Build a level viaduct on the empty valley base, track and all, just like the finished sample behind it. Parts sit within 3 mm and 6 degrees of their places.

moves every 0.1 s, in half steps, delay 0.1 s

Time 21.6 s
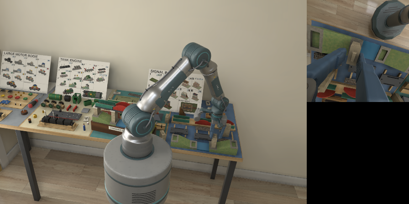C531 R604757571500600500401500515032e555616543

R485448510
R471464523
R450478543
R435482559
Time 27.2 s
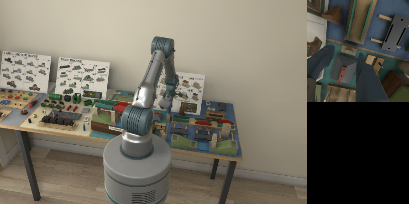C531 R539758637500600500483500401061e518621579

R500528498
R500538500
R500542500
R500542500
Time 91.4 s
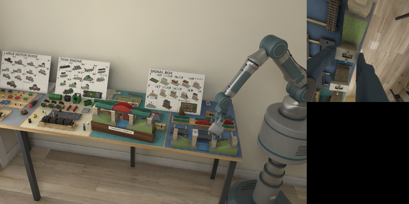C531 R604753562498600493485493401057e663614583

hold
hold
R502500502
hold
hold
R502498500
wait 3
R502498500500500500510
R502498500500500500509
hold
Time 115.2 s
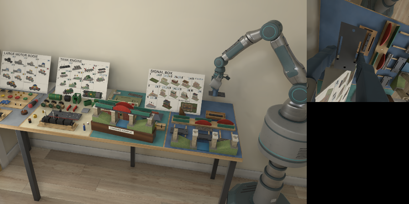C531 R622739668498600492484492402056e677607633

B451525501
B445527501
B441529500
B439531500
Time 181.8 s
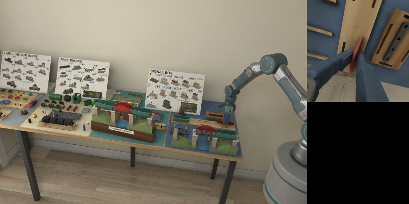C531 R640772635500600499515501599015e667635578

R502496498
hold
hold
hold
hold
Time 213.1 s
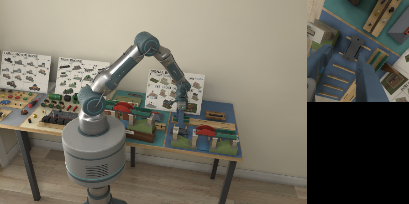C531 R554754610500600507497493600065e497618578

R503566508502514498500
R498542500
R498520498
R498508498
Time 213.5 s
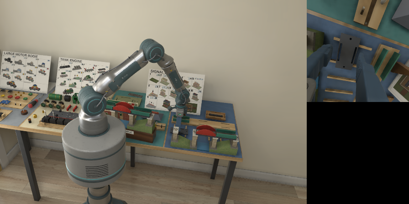C531 R556768614501600508512492599065e503627583

R500506498
R500504498
hold
R497498496
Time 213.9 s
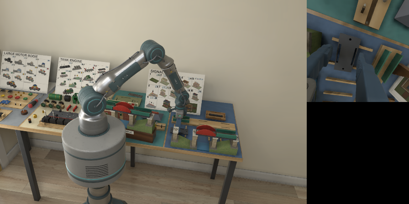C531 R556770614502600508512492599065e504629583

hold
hold
hold
R500504498
R500510498
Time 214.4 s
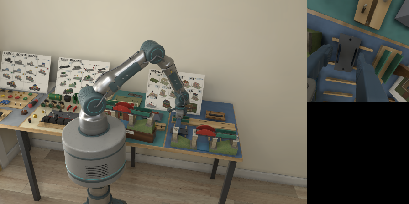C531 R556770614502600508512491599065e504629583

R499518496
R499524496
R499520496
R499512496
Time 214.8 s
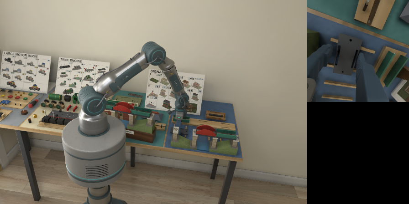C531 R556774614502600508512492599065e506632584

R497504496
R497500496
hold
R500498498500500500460
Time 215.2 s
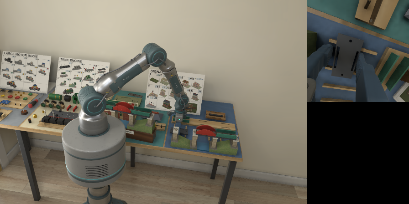C531 R556777613502600508512492599065e507633584

R500498498500500500460
R500496498500500500460
R498496498500500500490
R498496498502500500490
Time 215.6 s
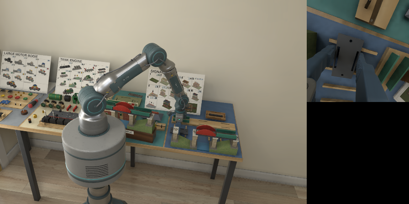C531 R556777613502600508512492599057e507633584

R498498498502500500490
hold
hold
hold
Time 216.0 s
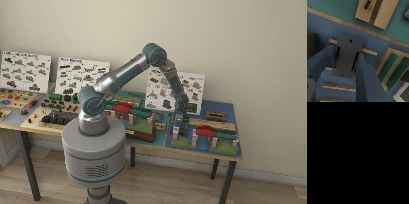C531 R556777613502600509512491599057e507633584

hold
R500488498
R500476498
R499454496
R497436496
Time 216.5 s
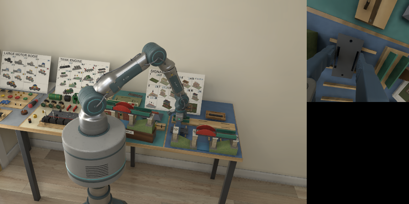C531 R556775613502600509512491599057e506632584

R499416494
R500404488
R504402467
R508414442498500500500
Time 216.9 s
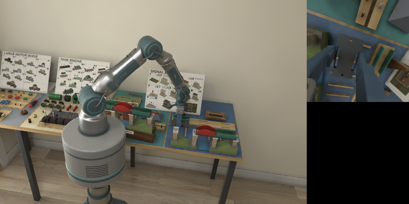C531 R556758612502600509512491599057e499621580

R512438417498502500500
R514460404
R514476406498504500500
R512484419
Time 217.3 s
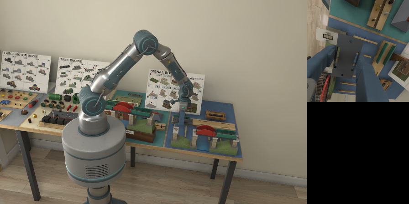C531 R558745597502600509512491599057e495611569

R507496440
R504506458
R502510479
R500510492498502500500
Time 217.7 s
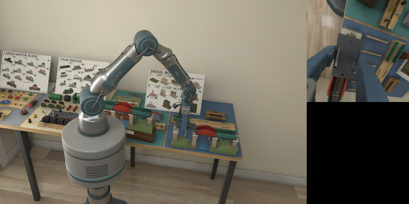C531 R560744583502600508514492599057e495610562

R498508498
R498506500
R498502500
hold
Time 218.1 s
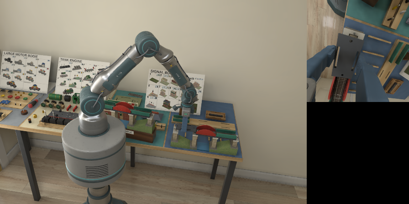C531 R561746582502600507515493599057e497611562

R498498498
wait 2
R500500500
R500502500
R502506502
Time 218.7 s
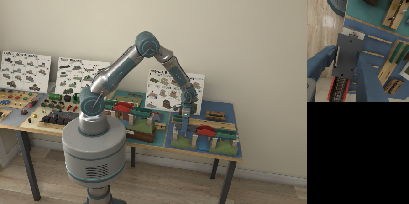C531 R561747582502600507515493599057e497612562

R502506502
R500508500
R498508498
R498508498
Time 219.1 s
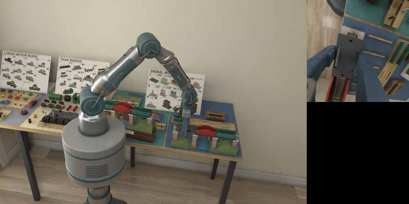C531 R561749583502600507515493599057e498613563

R500508498
R498508498
R498508498
R498504498
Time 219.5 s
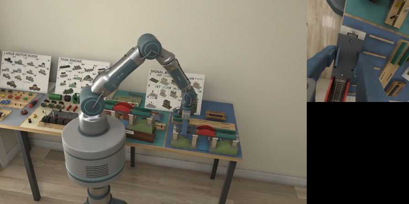C531 R561751583502600507515493599057e499614563

hold
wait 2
R498500498500502498510
R498500498500502498509
hold
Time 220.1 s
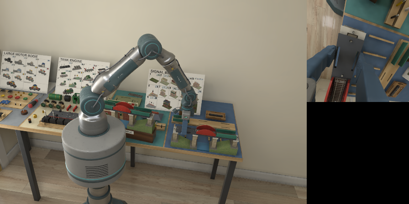C531 R561752583502600507515493599057e500615563

hold
hold
hold
R500488502
R499478504
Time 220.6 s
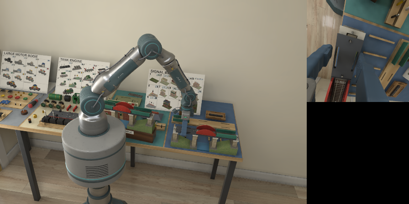C531 R561752583503600507515493599066e500615563

R495460507500498500500
R490448512502494502497
R478454533504486501500
R461472556507478503494
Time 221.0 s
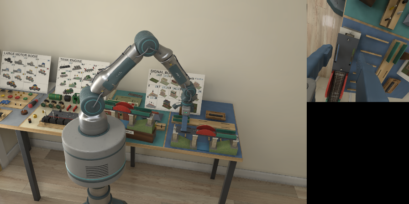C531 R560743585502600508512492599065e496611563

R447484577509472503500
R439484587510466503496
R436484592512464503500
R437484592514464502497
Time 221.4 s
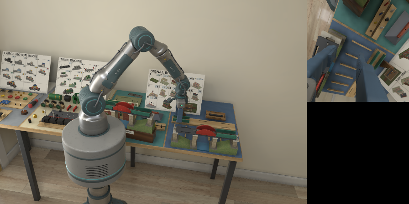C531 R549740602499599514490486599056e490607568

R437486593514464503500
R435484594516464502497
R436484595516464501500
R436484592516464500496
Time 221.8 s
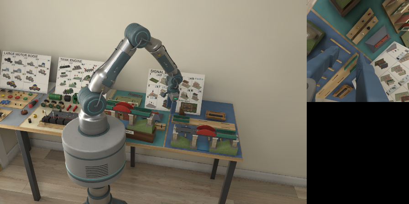C531 R536737623493597522465477591050e484605575

R437484592517464499500
R438484595518466498497
R437484595516466498500
R436484594517466497496
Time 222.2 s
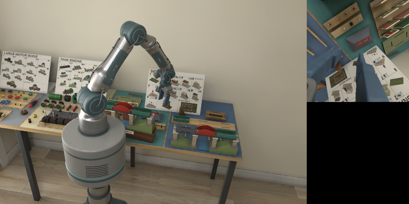C531 R523734643488595530443469576043e479605582

R437484593518466496500
R437484593519466495497
R437484593521466495500
R437484593520466493496
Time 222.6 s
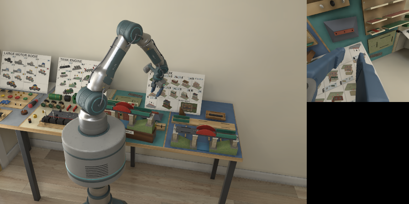C531 R510732664483591537425463555036e474606590

R437484594521468494500
R437484594521468492497
R438482594521468490500
R438482593522470491496
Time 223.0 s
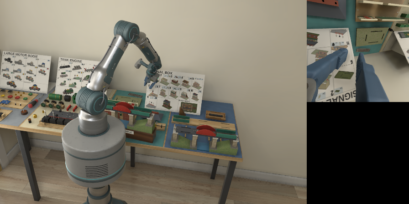C531 R496729684478587545412463529029e469608598

R438482593522470493500
R437484594523470491497
R438484595523470487500
R437484594523470489496
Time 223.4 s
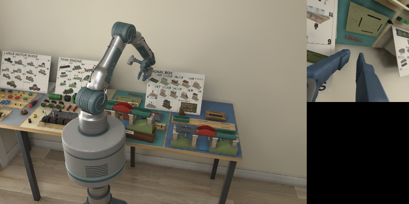C531 R483726704473581552406467504022e464612606

R439492593523472488500
R443510590523474488500
R449540576521478488500
R460570557516482491500
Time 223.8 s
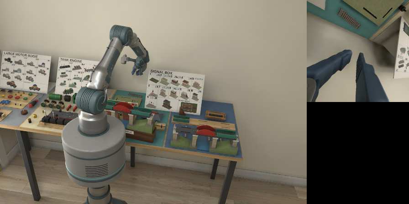C531 R471727724469576558405477479018e460619615

R477594534511490495500
R492606513
R498610500504500499500
R499608496
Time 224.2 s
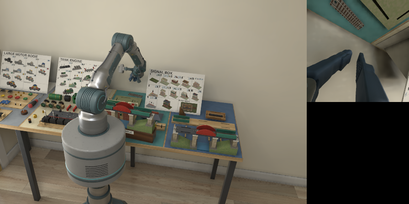C531 R466747731467573560406481472018e461633626

R499596496
R499576496
R499548496
R499522496
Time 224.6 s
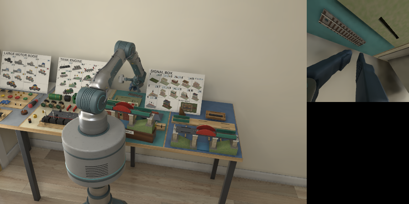C531 R466766731467573561406481472018e463647632

R500508498
R499506496
R500504498
hold
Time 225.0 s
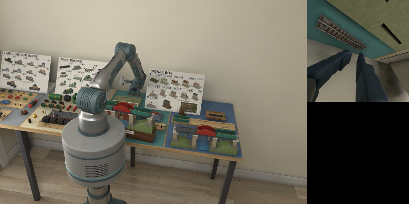C531 R467769731467572561406481472018e464650633

R498498498
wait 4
R499496496
hold
hold
R497496496
hold
hold
R501504496500500500491
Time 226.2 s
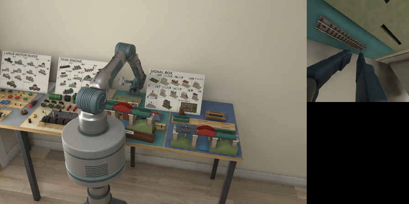C531 R467769731468572561406481472018e464650633

R503512495500498500482
R506518497
R504518497
R502514498
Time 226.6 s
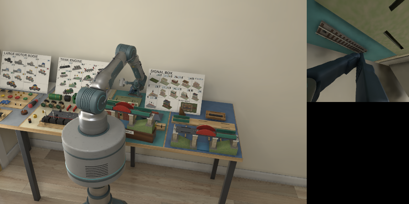C531 R468773730467573560406481471000e465652634

R500508498
R499504496
R499504496
hold
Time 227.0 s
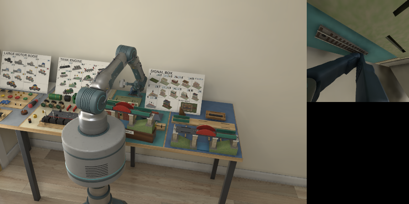C531 R468774730467572561406481471000e465654634

hold
R489504495
R477504493
R460504492
R452504491
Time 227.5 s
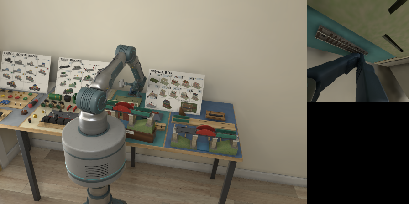C531 R465774730467572561406481471000e464654635

R448506491
R448506491
R446506491
R446506491
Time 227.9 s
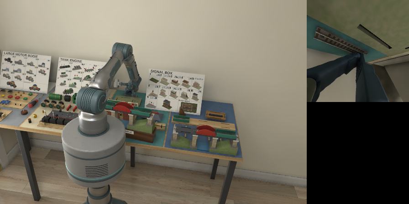C531 R456774729467572561406482471000e459651636

R448506489
R448506491
R448508491
R446506491
